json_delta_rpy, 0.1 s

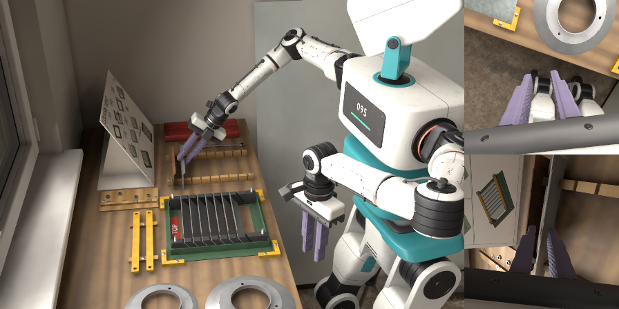R 483 -581 57, 59 -11 -80, -78 14 -60, 20. L 341 180 218, -1 0 -100, 30 -95 0, 31. Base. Camera 837 1142 1135, -25 -82 -52, -95 30 -1

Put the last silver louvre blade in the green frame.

{"right": {"position": {"x": 0.3, "y": -0.8, "z": 0.4}}}
